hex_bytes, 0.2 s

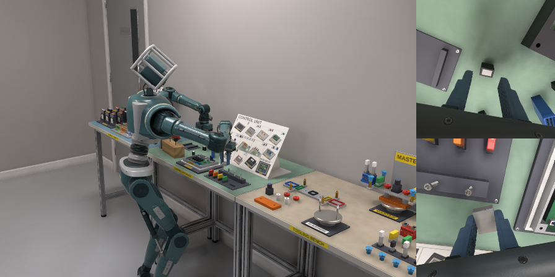R 94 820 2324, 1 100 0, -85 0 53, 27. L -28 816 2726, 0 100 0, 74 0 -67, 39. Base. Camera 880, 0 28 96, 100 0 0

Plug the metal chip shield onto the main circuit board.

7FDA6C7A68107F634FD40800800800800800800A48800800800
